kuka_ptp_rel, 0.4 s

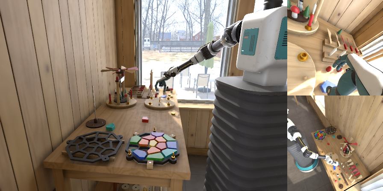R joints -28 71 64 64 -22 32, 260 -769 80, 0 0 -100, 72 -69 0, 56, tips 15 11 124, 24 82 125, 6 82 125, -10 40 66, -21 39 60. Torso joints 461. Base. Camera 629 714 489, -14 -95 -29, -99 15 0

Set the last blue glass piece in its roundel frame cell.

PTP_REL {A1 6.49, A2 -4.93, A3 -5.94, A4 -0.24, A5 -2.11, A6 -6.05}
GRIP(56.1)
